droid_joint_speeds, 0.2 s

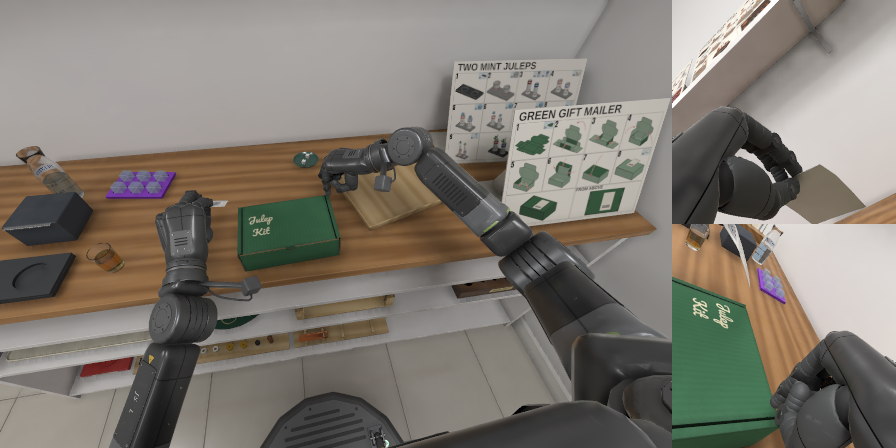R joints 50 33 -40 87 78 -58 -29, 566 -106 925, 16 26 -95, 50 81 30, 0, tips 21 44 80, 17 48 124, 6 43 74, -10 40 66, -22 39 60. L joints 1 14 -20 122 -53 -28 58, 508 157 983, 91 0 -42, -42 0 -91, 0, tips 15 -40 124, 24 -51 125, 6 -54 125, -10 -41 59, -21 -41 53. Torso joints 298. Base. Head -12 48. Camera 86 -17 1384, 63 -14 -77, -21 -98 1

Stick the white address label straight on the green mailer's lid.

[0.00, 0.00, 0.00, -0.01, 0.00, 0.00, 0.00, 1.00, 0.000, 0.000, 0.000, 0.000, 0.000, 0.000, 0.000, 0.000, 0.000, 0.000, 0.000, 0.000, 0.000, 0.000, 0.000, 0.22, -0.28, -0.68, -0.19, -0.70, -0.46, 0.27, 1.00, 0.000, 0.000, 0.000, 0.000, 0.000, 0.000, 0.000, 0.000, 0.000, 0.000, 0.000, 0.000, 0.000, 0.000, 0.000, 0.002, 0.000, 0.000, 0.00, 0.00, 0.00]
